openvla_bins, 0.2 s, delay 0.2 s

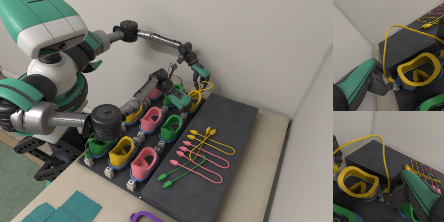R 88 -10 1086, 14 56 81, 85 36 -39, 4, tips 15 32 124, 16 58 126, 7 45 63, -10 42 56, -22 42 51. L 178 -116 1199, -1 83 55, -88 -27 39, 4, tips 14 -33 124, 16 -59 126, 7 -45 63, -10 -43 56, -22 -42 52. Base. Camera 740, 0 -74 -67

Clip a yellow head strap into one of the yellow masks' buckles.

128 128 128 128 128 128 0 128 128 128 128 128 128 128 128 128 128 128 128 128 128 128 128 128 128 128 128 128 0 128 128 128 128 128 128 128 128 128 128 128 128 128 128 128 128 128 128
